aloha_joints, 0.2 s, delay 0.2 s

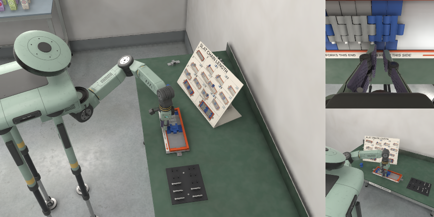R joints -22 106 77 105 71 99 112, 614 -251 913, -1 1 -100, -31 -95 0, 14. Torso joints 573. Base. Camera 70 -1339 2349, 30 61 -73, 90 -44 -1
[-0.387, 1.845, 1.344, 1.829, 1.231, 1.720, 1.961, 0.11, 0.573, 0.000, 0.000, 0.000]

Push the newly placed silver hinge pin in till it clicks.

[-0.388, 1.846, 1.344, 1.825, 1.245, 1.715, 1.968, 0.11, 0.573, 0.000, 0.000, 0.000]
